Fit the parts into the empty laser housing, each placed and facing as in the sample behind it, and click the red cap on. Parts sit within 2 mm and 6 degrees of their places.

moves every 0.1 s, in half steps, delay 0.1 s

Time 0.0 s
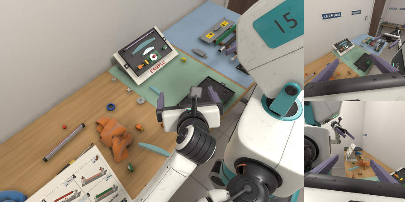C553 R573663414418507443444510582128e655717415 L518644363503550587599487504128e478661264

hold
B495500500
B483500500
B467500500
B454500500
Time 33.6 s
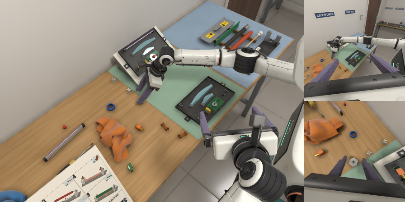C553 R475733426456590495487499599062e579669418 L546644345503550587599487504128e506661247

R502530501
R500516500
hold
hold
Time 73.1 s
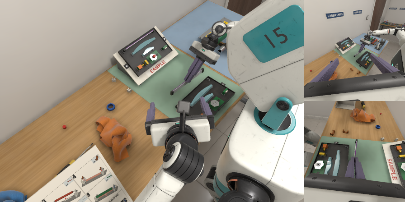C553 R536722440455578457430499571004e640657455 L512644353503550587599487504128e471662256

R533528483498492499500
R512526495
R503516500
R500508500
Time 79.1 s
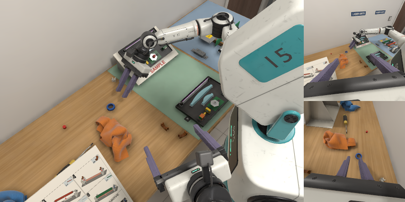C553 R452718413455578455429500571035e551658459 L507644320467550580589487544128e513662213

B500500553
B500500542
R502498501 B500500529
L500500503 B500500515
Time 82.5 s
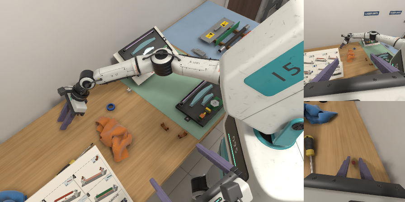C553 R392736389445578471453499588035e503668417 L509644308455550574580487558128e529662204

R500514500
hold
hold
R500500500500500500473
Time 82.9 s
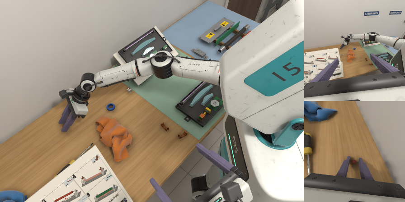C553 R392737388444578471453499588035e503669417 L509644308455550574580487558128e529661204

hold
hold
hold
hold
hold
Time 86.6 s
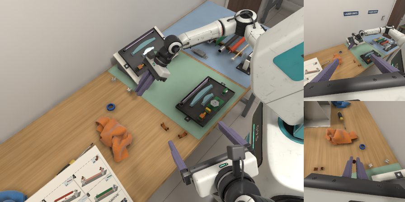C553 R488718430442578475460499591014e595655461 L528644333483550585596487526128e511661227

B473502431
B476502437
B479501446
R497500497 L498500499 B483501457
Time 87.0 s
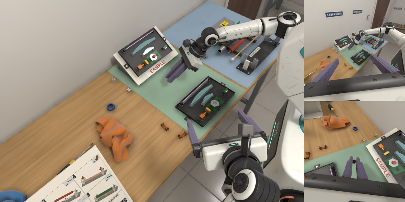C553 R516718444439577485475499597014e632655456 L539644342498550587599487510128e504661243

B488500470
B494500484
R496502499 L497500497
hold
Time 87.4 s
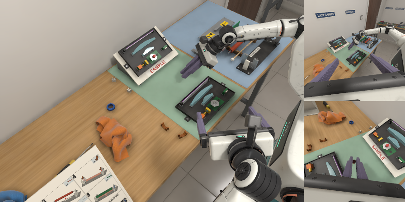C553 R526718448438578488481499598014e643655453 L544644345503550587599487504128e503661247

R498500499
hold
R500500500500498500500
R500500500
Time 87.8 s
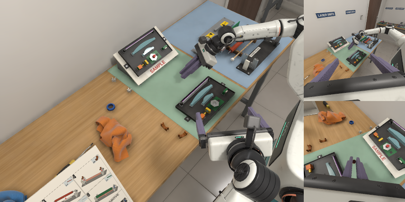C553 R526718448438578488480499598014e642655453 L543644345503550587599487504128e503661247

hold
hold
R517500486500496500500
R536500470500492500500
R557500454500486500500
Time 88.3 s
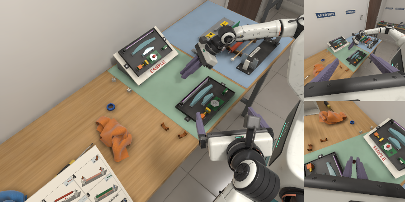C553 R528718445439578487478499598014e646655453 L543644345503550587599487504128e503661247

R571500442500482500500
R578502435500482500500
R579502433498482499500
R578502435498480499500
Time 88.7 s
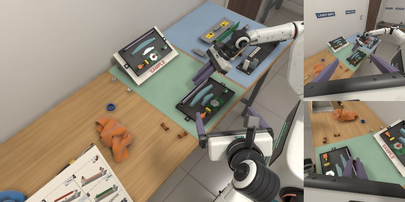C553 R544718433440578480467498594014e661656450 L543644345503550587599487504128e503661247

R575506438498480499500
R566516446498484499500
R551524457498488499500
R530528473498492499500
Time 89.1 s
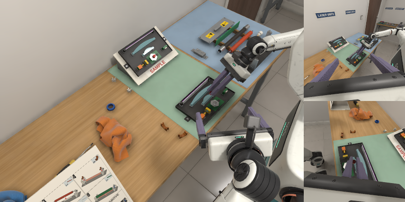C553 R559720420443578473455499589014e672657446 L544644345503550587599487504128e503661247

R511524491
R503516500
R500510500
hold
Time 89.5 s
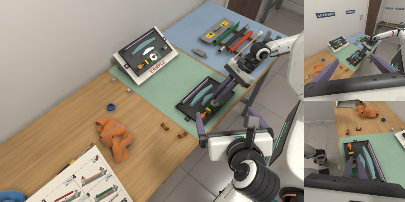C553 R562725418444578471453500588014e673657446 L543644345503550587599487504128e503661247

R500502500
hold
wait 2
R500504500
R500508500
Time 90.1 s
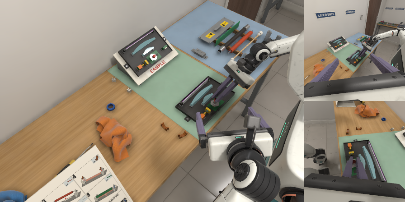C553 R562725418444578471453500588014e672657446 L543644345503550587599487504128e503661247

R500510500
R500510500
R500512500
R500514500
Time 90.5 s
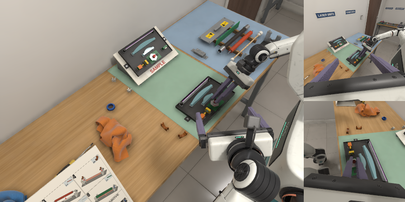C553 R562727418444578471453499588014e672657446 L543644345503550587599487504128e503661247

R502518501
R503520503
R503528503
R506534502
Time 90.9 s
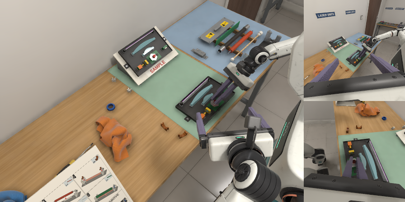C553 R562729418443577471453499588014e672658446 L544644344503550587599487504128e503661247

R506536502501500496500
R506532502
hold
hold
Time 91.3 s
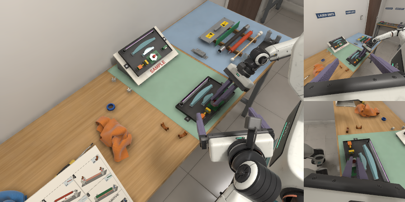C553 R562730418442576471453498588014e672658446 L544644344503550587599487504128e503662247

hold
R503510503
R502496501
R500492500
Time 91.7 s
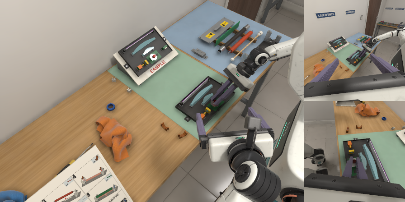C553 R562730418443577470453499588014e672658446 L543644345503550587599487504128e503662247

hold
hold
hold
R502492501500500500510
R502492501500500500507
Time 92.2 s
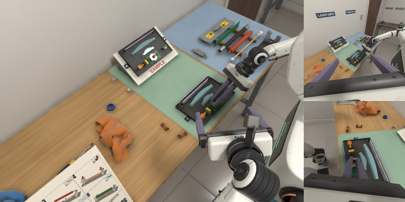C553 R562730418445578471453500588014e671658446 L543644345503550587599487504128e503661247

hold
hold
hold
hold
R500498500
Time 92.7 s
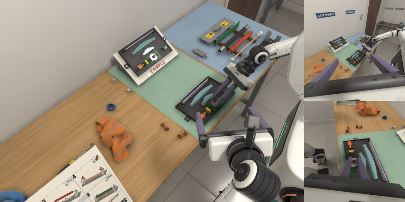C553 R562729418444578471453499588021e672658446 L543644345503550587599487504128e503661247

R498482499
R500460497502500501500
R503436497
R505420497500500500540
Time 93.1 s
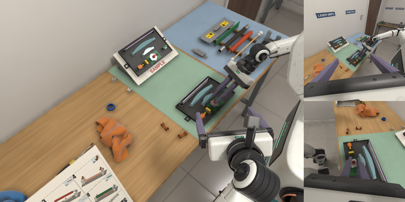C553 R562723418444578471453499588021e674657445 L543644345503550587599487504128e503661247

R512414495498500499540
R519416487500500500540
R534426478500500500540
R546440470498498499540
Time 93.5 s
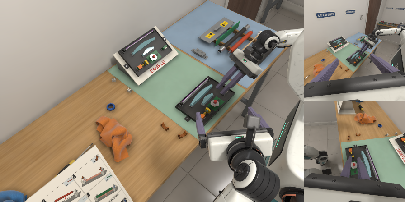C553 R565704416444578472453498588037e679655442 L543644345503550587599487504128e503661247

R552466465497498500540e547512469 Le502500501
R552494465499500502529
R540506474
R526510485
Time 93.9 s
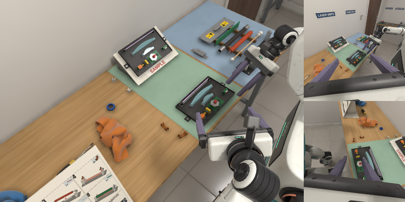C553 R576698409443577472453499588071e689658435 L544644345503550587599487504128e503661247

R511508493498498499500
R504506498
hold
hold
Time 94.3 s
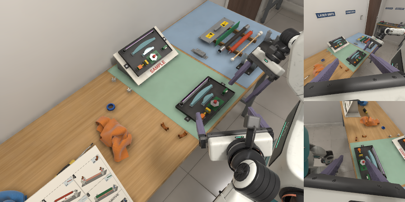C553 R579700408444577471453499588090e691658434 L543644345503550587599487504128e503661247

hold
hold
hold
hold
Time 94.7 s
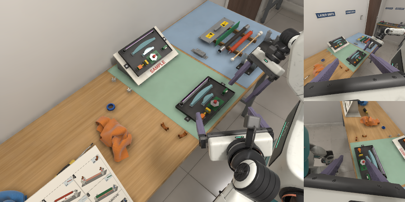C553 R579700408444578471453499588090e691658434 L543644345503550587599487504128e503661247

hold
hold
hold
hold
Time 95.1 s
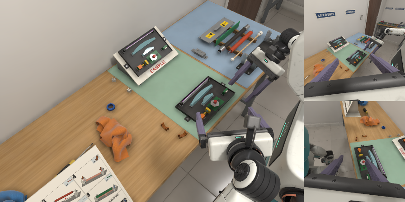C553 R579700408444578471453499588090e691658434 L543644345503550587599487504128e503661247

done
